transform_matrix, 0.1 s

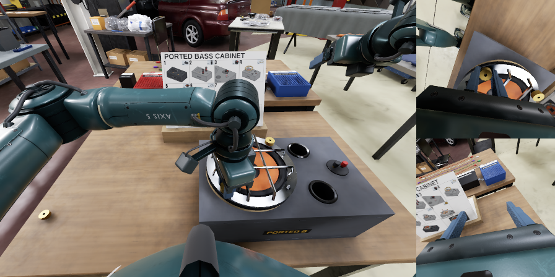R 555 -347 377, 82 -12 -56, -16 -99 -2, 90. L 317 -50 198, 0 0 -100, 97 23 0, 24. Base. Head -2 43. Camera 112 -3 536, 74 -3 -68, -4 -100 0
right matrix: 0.552 -0.162 0.818 0.555 -0.107 -0.987 -0.123 -0.347 0.827 -0.020 -0.562 0.377; gripper: 0.090
left matrix: -0.234 0.972 0.000 0.317 0.972 0.234 0.001 -0.050 0.001 0.000 -1.000 0.198; gripper: 0.024
base: 0.000 0.000 0.000
head: -0.035 0.744

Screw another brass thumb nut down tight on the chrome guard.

left matrix: -0.234 0.972 0.000 0.318 0.972 0.234 0.001 -0.050 0.001 0.000 -1.000 0.198; gripper: 0.039
